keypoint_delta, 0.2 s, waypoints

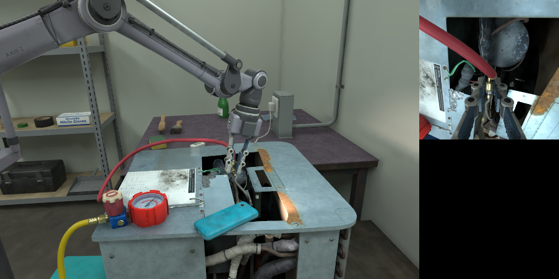R 50 325 702, -25 97 -5, 95 25 16, 15. Camera 332, -2 33 94, 100 5 0

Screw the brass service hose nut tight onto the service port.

R437501489619518519610486517
